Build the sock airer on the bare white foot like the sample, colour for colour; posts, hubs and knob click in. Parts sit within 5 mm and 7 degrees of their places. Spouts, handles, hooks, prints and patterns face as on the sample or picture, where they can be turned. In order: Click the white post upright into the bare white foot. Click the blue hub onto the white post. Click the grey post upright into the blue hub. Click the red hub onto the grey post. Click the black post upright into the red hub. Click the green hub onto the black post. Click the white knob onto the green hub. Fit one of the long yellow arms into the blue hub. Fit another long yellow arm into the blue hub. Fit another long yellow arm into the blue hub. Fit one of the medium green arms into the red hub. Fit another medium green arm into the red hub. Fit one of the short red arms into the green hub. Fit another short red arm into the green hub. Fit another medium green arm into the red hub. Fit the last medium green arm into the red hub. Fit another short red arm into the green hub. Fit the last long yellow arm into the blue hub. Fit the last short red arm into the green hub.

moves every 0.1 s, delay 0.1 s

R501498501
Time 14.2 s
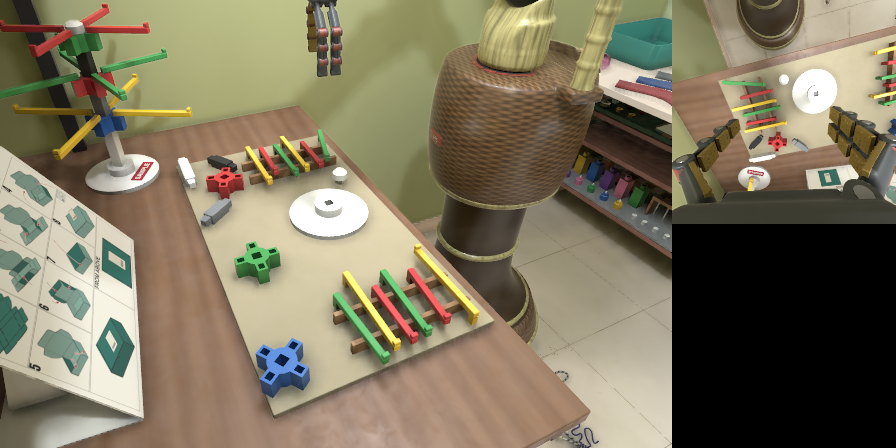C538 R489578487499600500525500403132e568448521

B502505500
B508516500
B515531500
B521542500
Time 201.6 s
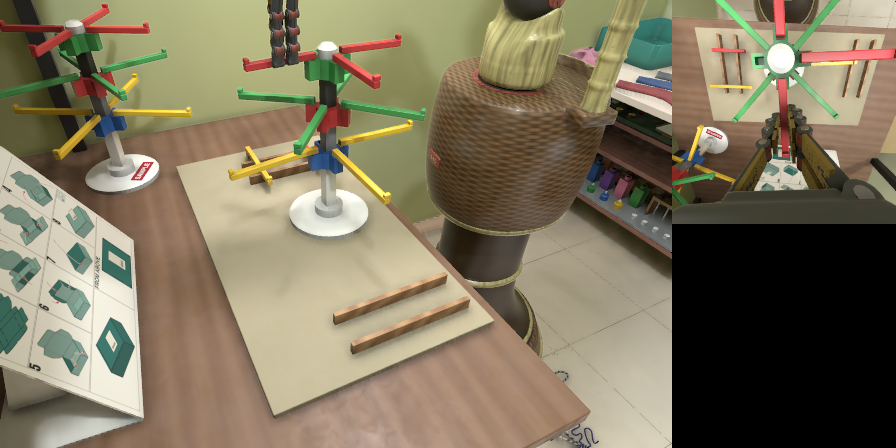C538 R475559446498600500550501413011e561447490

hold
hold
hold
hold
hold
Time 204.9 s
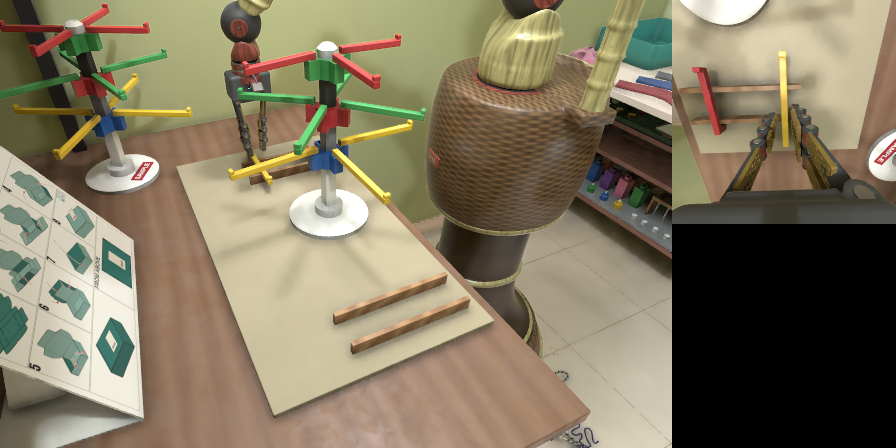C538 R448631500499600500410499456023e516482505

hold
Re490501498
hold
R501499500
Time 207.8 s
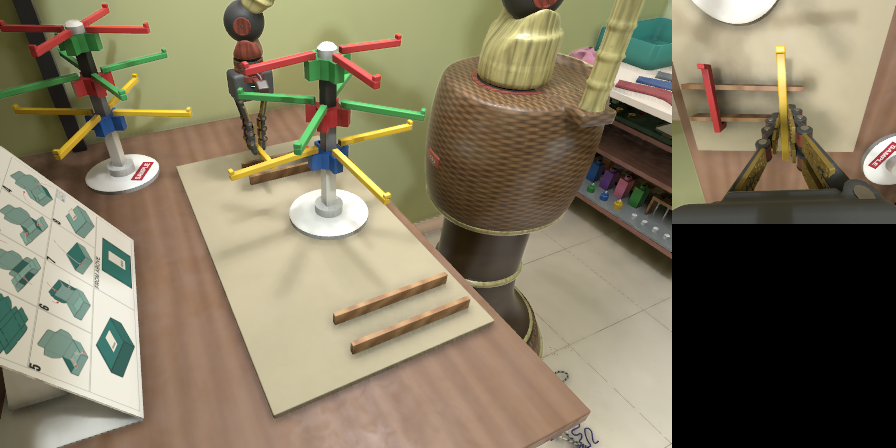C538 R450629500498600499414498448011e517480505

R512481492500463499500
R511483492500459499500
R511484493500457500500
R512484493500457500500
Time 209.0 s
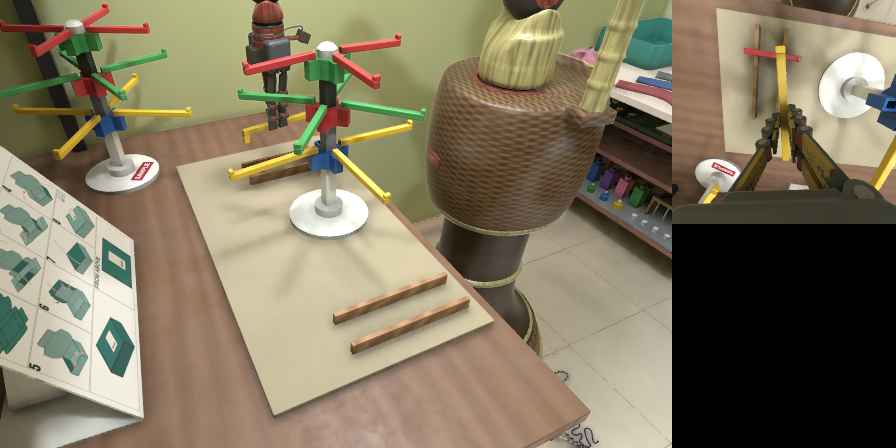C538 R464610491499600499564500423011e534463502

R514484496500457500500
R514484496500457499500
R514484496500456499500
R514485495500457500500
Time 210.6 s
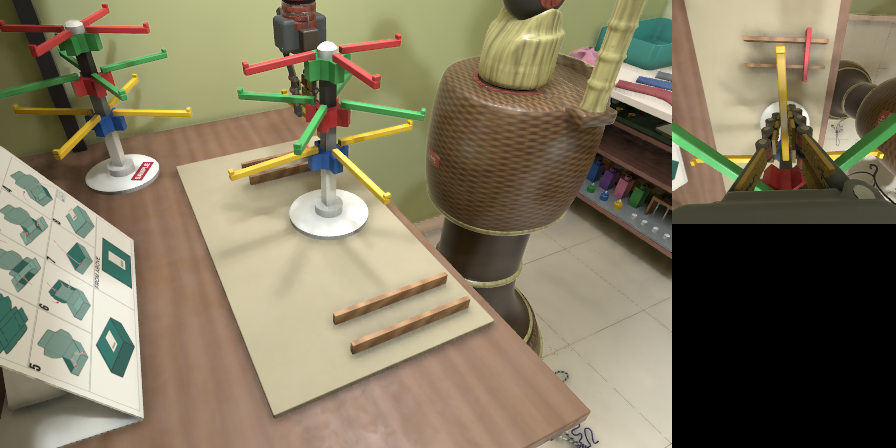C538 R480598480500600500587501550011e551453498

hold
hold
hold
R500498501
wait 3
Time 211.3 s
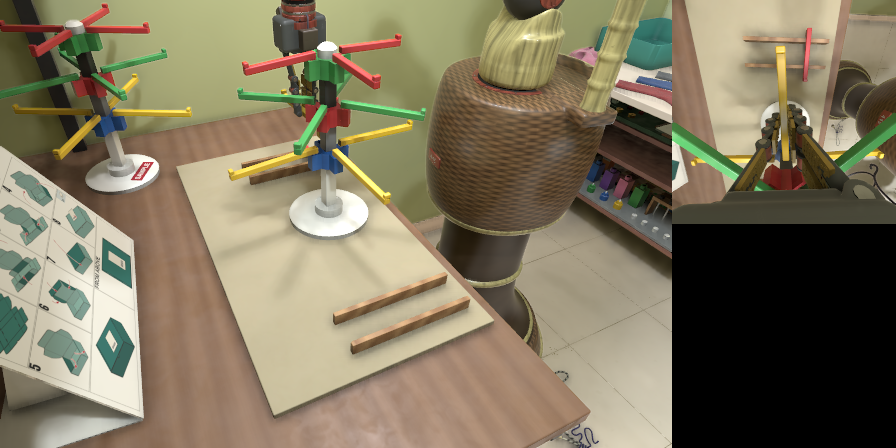C538 R480598480500600500587501550011e551453498

R501501501
R501503500
R501504500
R501503500500500501500
R501504501
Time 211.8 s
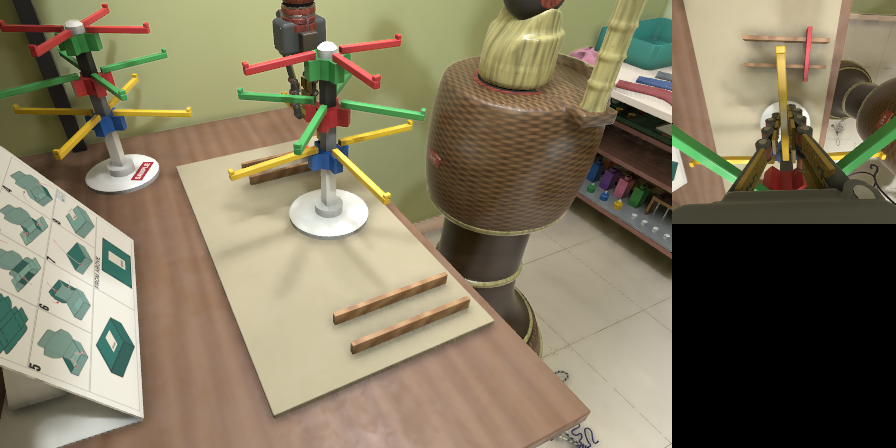C538 R480599480500600500587501550011e550454498

R502506501
R501509501
R501511501
R500509501
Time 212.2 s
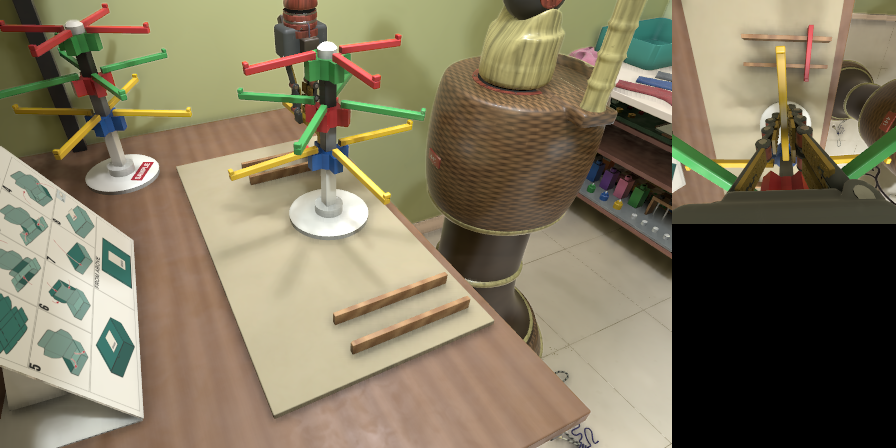C538 R480602480499600500587501550011e549455497

R501505501
hold
hold
hold
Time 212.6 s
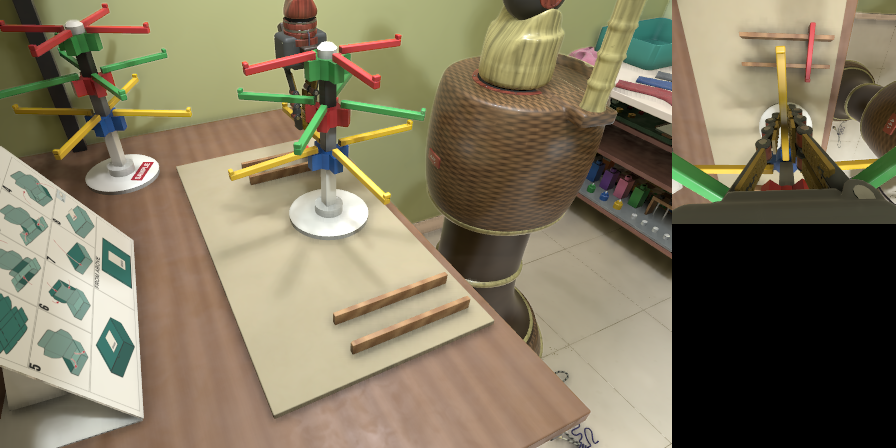C538 R480605480499600500587501550011e547456497

R500498501500500500511
hold
hold
hold
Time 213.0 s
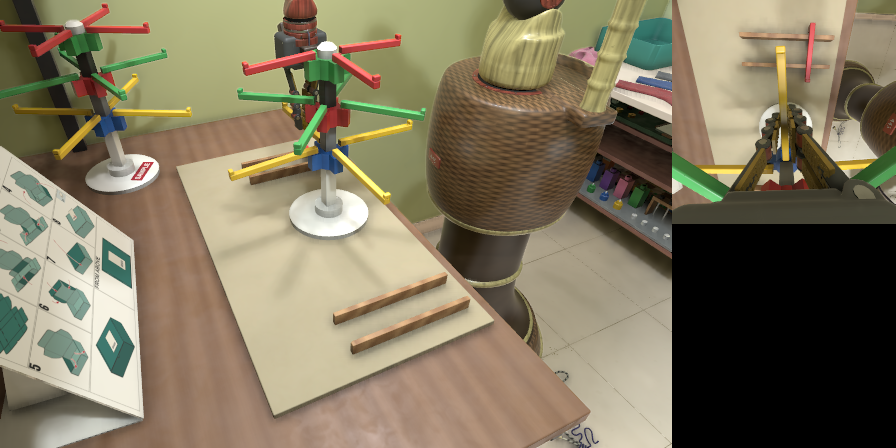C538 R480605480499600500587501550011e547456497

hold
hold
hold
hold
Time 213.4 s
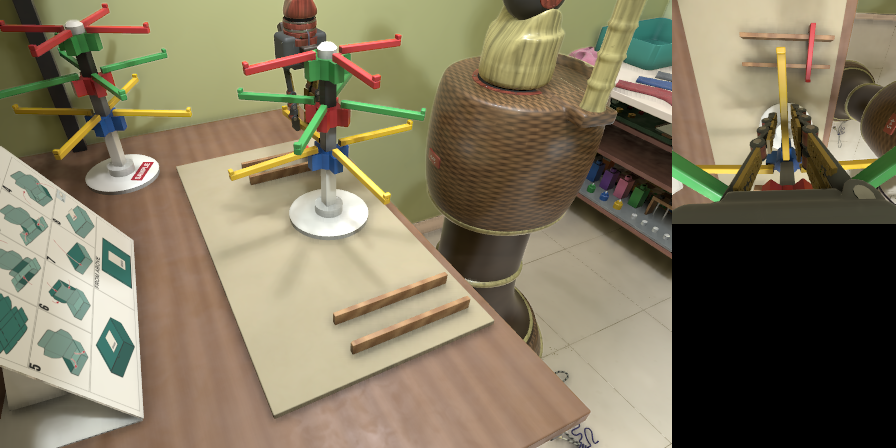C538 R480605480499600500587501550023e547456497

R501494501
R501486502
R502480506
R505479513
R507484522
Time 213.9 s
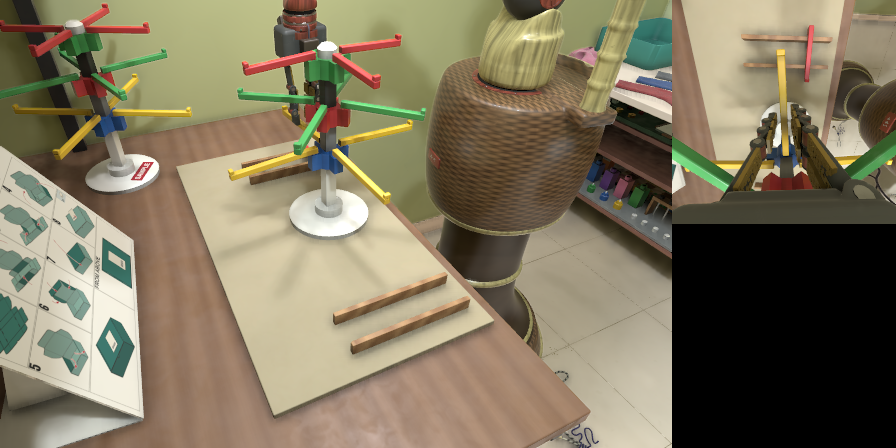C538 R480601480499600500587501550023e550454498

R510492532500501500500
R510504539500502499500
R508516541500503499500
R503529540500503500500
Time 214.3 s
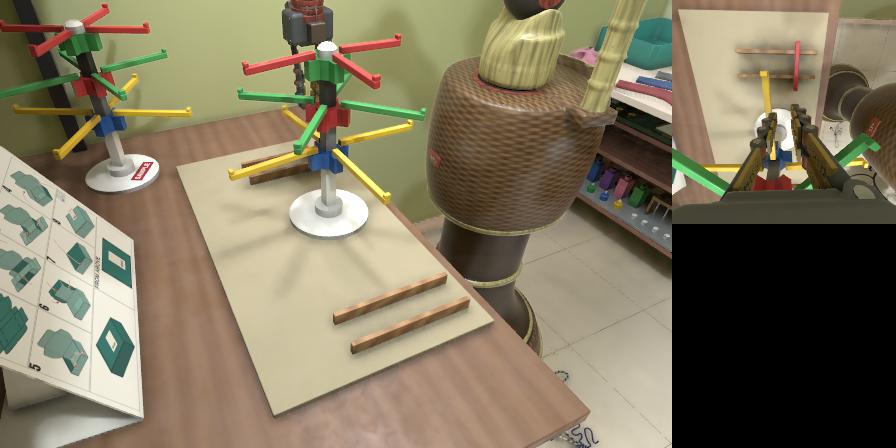C538 R484598492499600499587501549023e554451503

R497542540501503500500
R493549537501502500500
R490551533501502500500
R491545526501502501500
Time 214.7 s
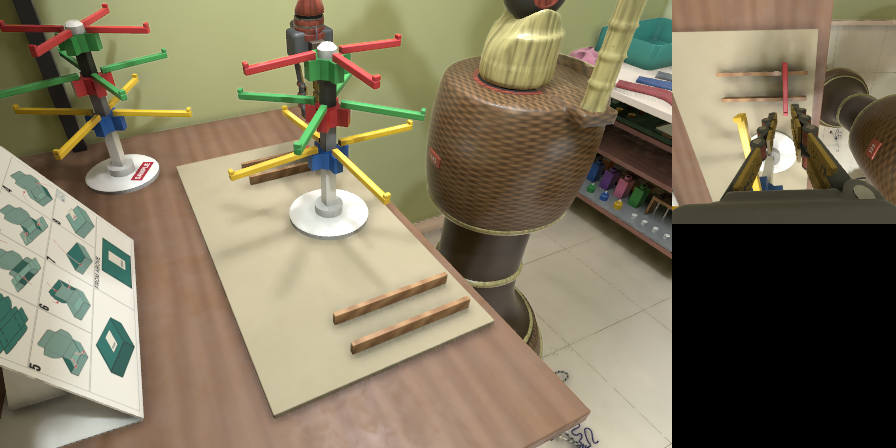C538 R483613507500600499589500545023e543459509

R494536518
R497525511
R498516505
R500510502
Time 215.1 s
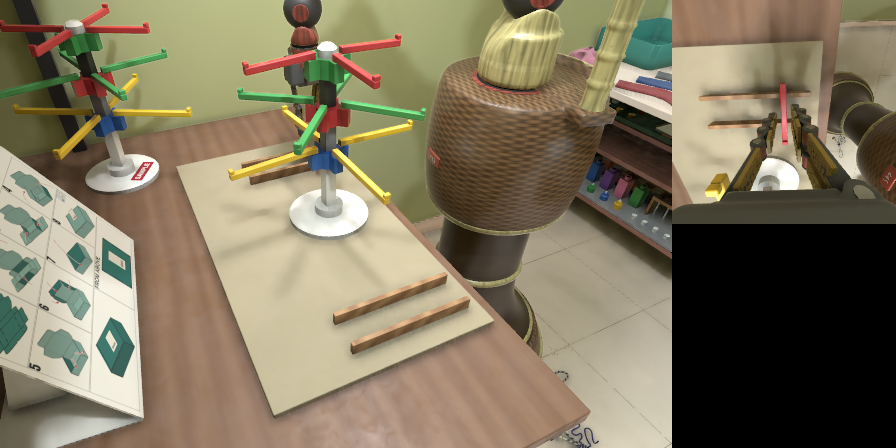C538 R479629516500600500590500544023e531469514

R500504500
R500501500
hold
R501499500
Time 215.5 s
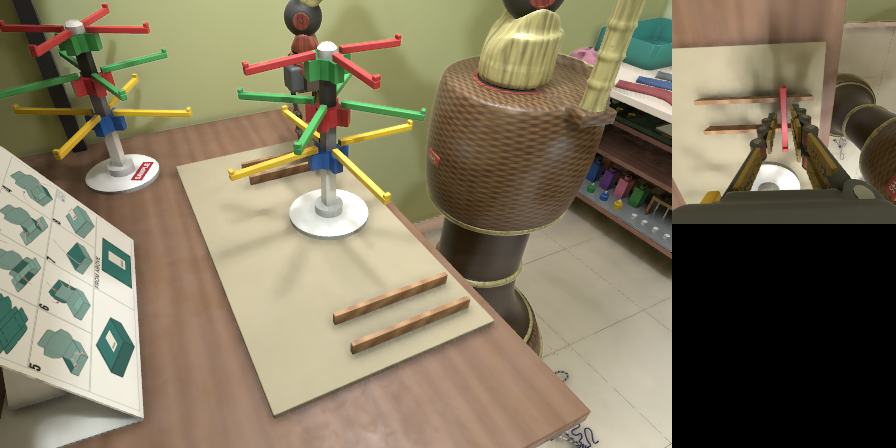C538 R479632516499600500590501544023e529471514

R501499500
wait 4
R501498499
hold
hold
hold
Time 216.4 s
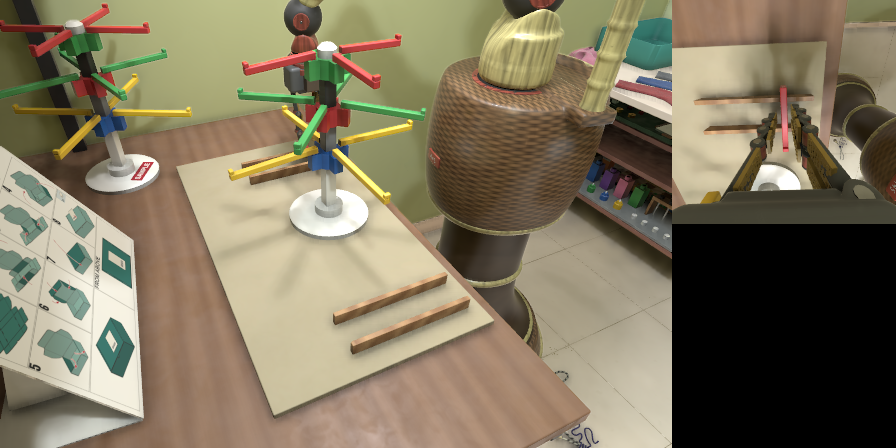C538 R479632516499600500590501544023e529471514

R501508501
R501517501499501500478
R501521501
R500516501
R502509500
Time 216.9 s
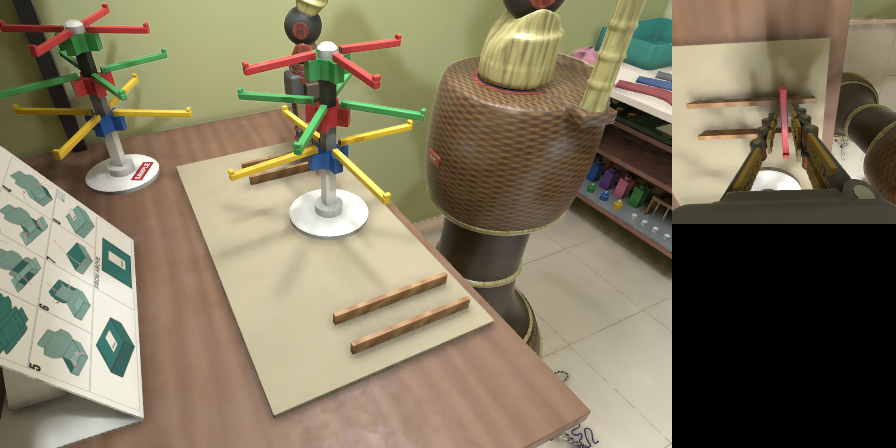C538 R479638516499600499590501543023e526475514

R502502500
hold
hold
hold
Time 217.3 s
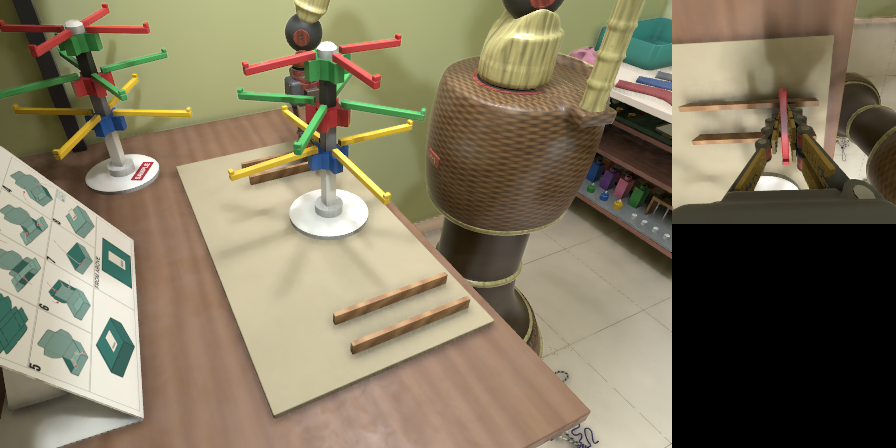C538 R479641516499600499590501543012e524477514

hold
hold
R501490500
R500480500
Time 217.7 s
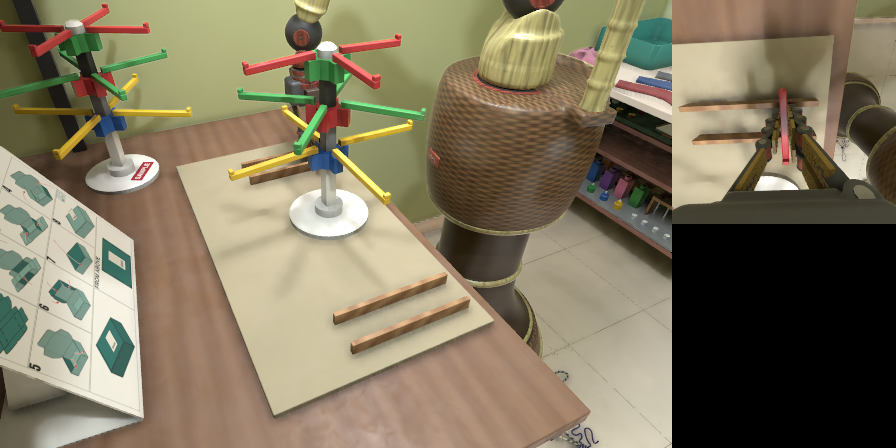C538 R479641516499600499590501543011e524477514

R497470500
R494466500500503500500
R483465500500511500500
R473466500500520500500
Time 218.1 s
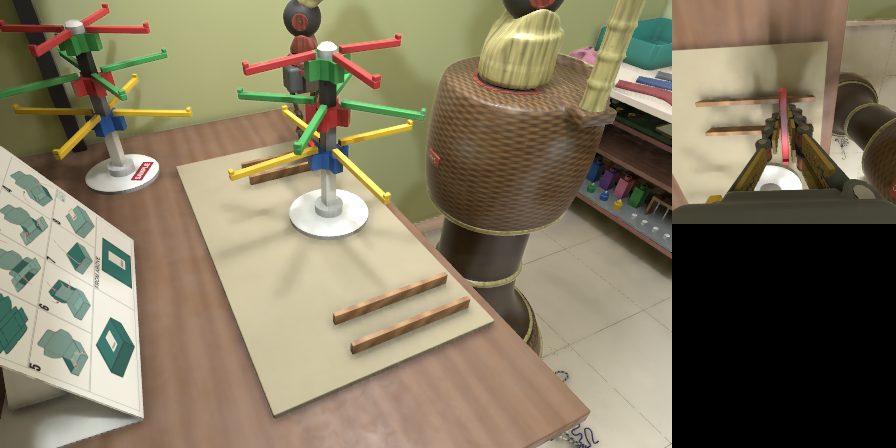C538 R478631516499600499591502542011e530470514

R470470500500529499500
R473471500500536499500
R481470500500539500500
R488467499500540500500
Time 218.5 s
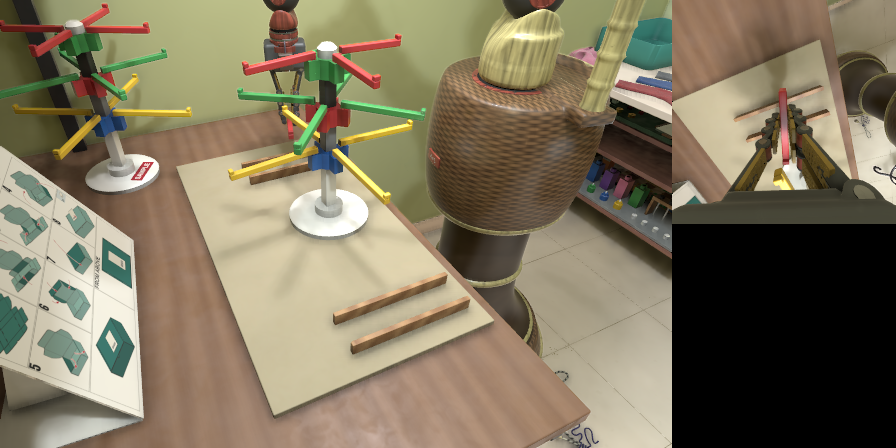C538 R467619516499600500600501506011e531467514

R496463497500541500500
R500460494500541500500
R505459490500541500500
R507460485500541500500
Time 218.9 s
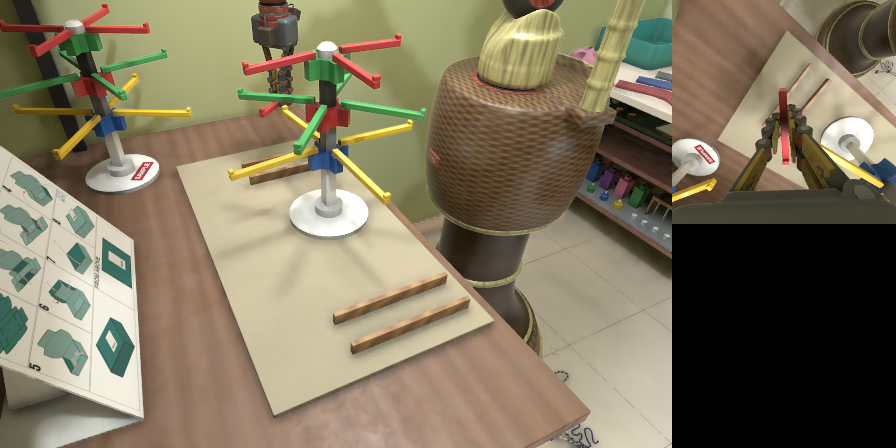C538 R464605515499600500587501451011e538461513

R510462481500541499500
R511462479499541499500
R512462478499541500500
R512463478499541500500
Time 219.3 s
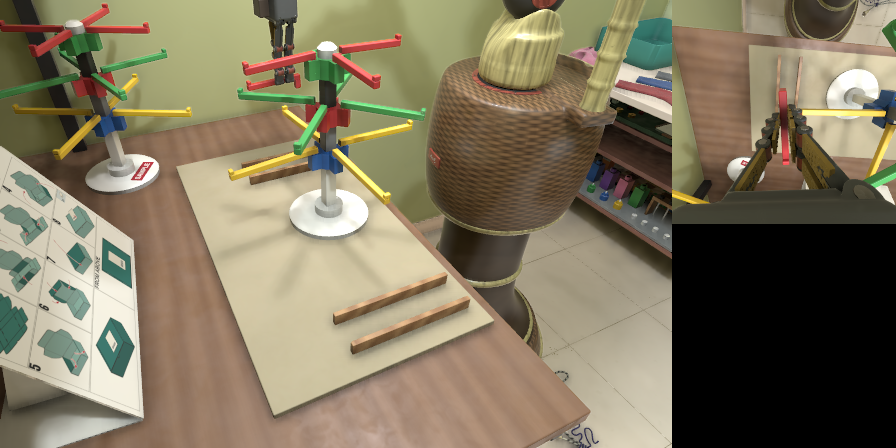C538 R467590508499600500547501412011e548453510

R512463478500541499500
R511463477499541499500
R512464477499541499500
R513463476499541500500
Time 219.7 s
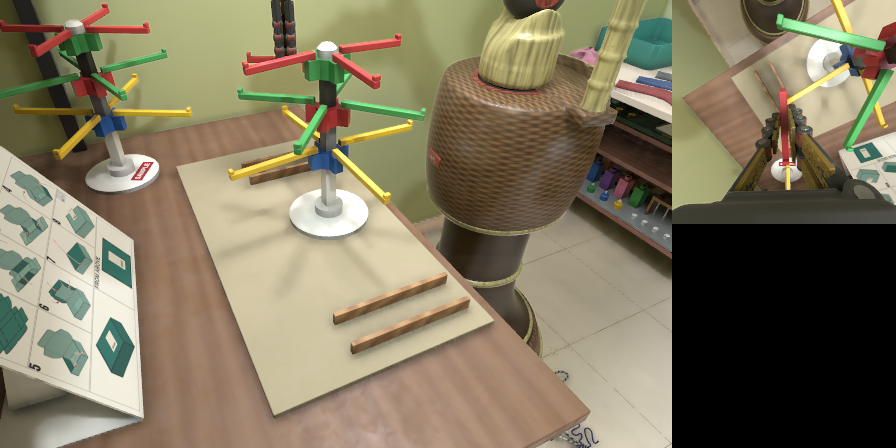C538 R472575499499600500492500400011e559447507

R514463476500541500500
R515463473500541500500
R516463470499538499500
R517465467499533499500
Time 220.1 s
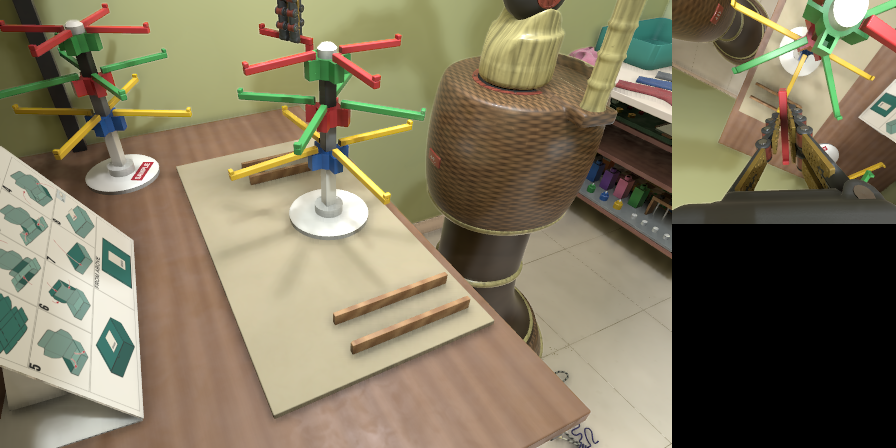C538 R477561489498600500440499420011e570443505

R516474469499524499500
R515486472500516500500
R511497480499508500500
R508502487499504500500
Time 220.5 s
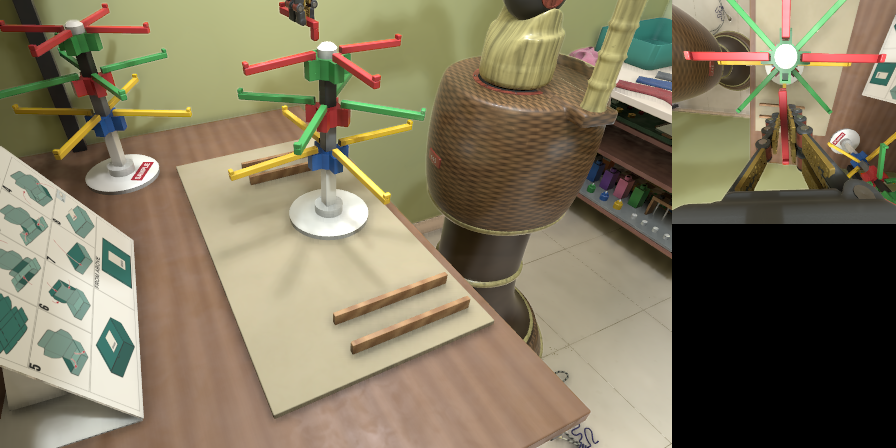C538 R483550476499600501415499447011e577441504

R504503495
R502502499
hold
hold
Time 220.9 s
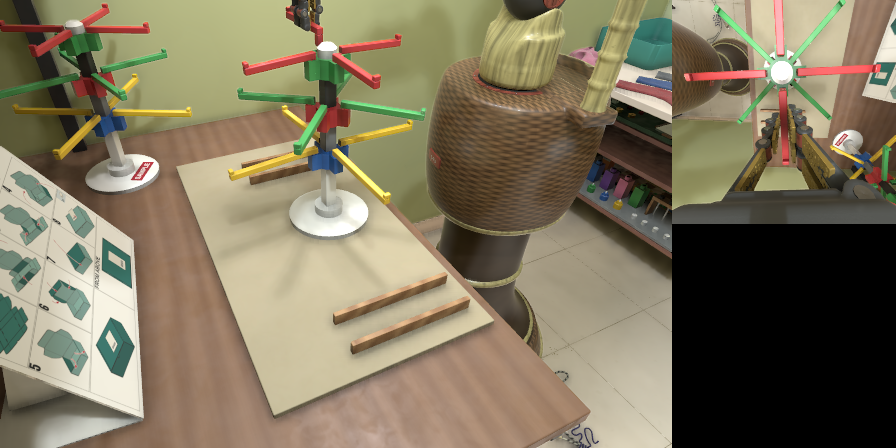C538 R485552472499600500413499450011e577441503

R501498501
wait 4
R501499503
hold
Re493496497
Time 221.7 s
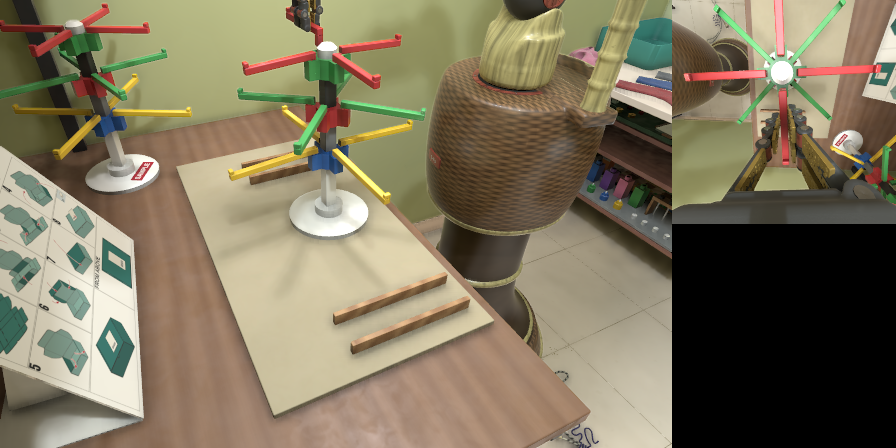C538 R485552472499600500414499450011e577441503

hold
hold
hold
R501500502
R500502501501500500500
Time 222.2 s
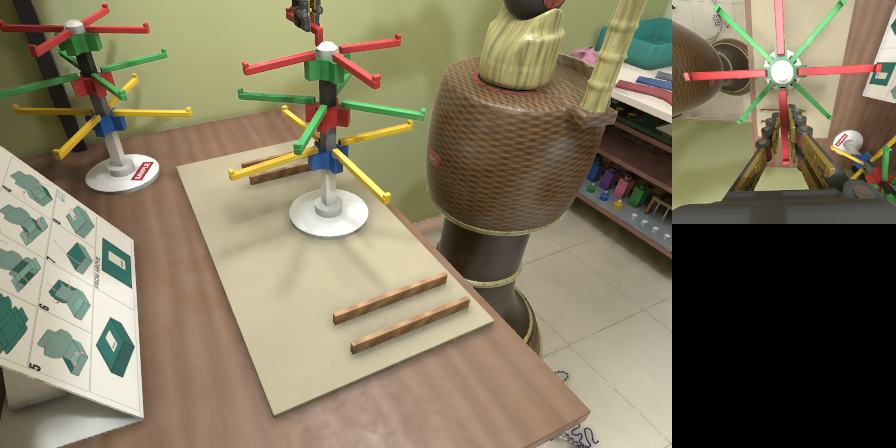C538 R485552472499600500414499450011e577440503

R500506501
R501509501
R501512502
R501512502
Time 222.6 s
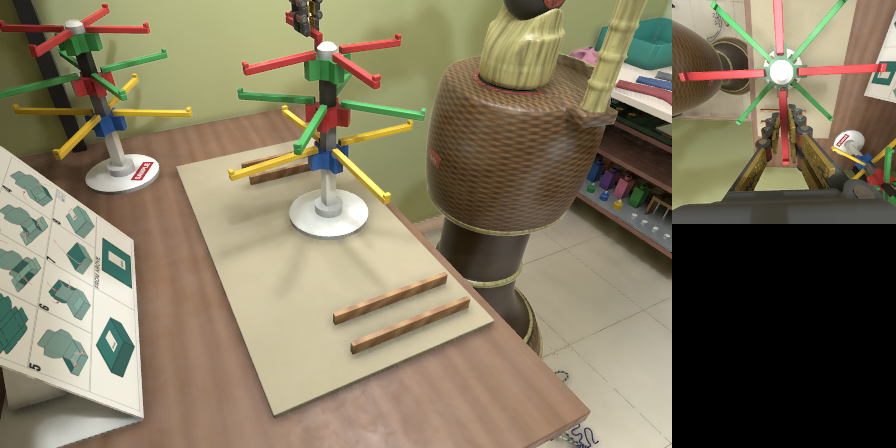C538 R485555472499600501413500450011e575441502

R501508502
R501504502
R501501501
hold
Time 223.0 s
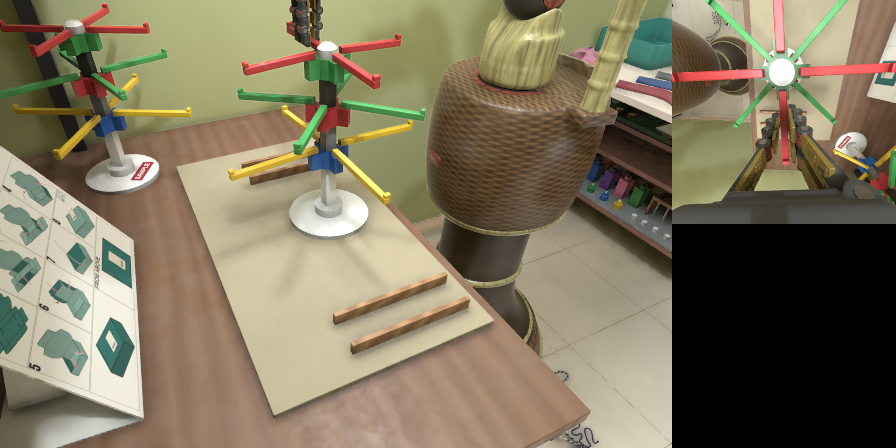C538 R485559472499600501413499450011e574442502

hold
hold
hold
R501498502500500500511
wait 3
